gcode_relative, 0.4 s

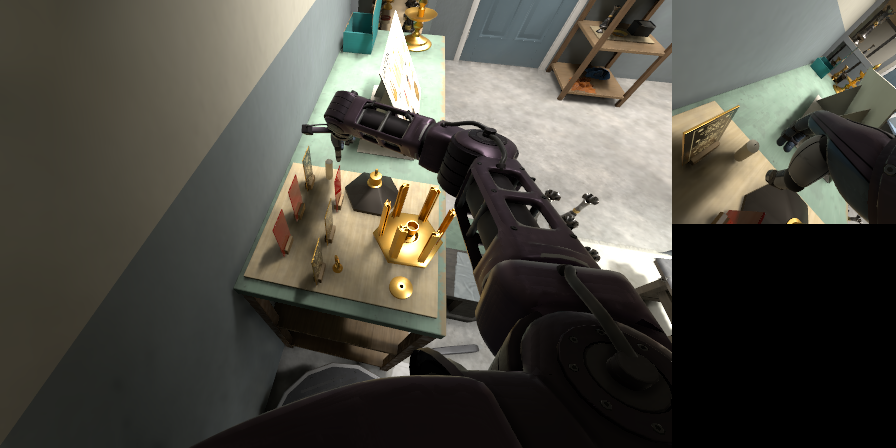R 655 -205 127, -3 1 -100, 94 -35 -3, 33, tips 12 17 105, 20 62 105, 5 62 106, -8 34 56, -18 33 50. Base. Head -18 56. Camera 120 -24 623, 53 -17 -83, -31 -95 0

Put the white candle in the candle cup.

G91 G1 X20.6 Y18.3 Z-16.8 A0.1 B-0.8 C-7.2 S33.4
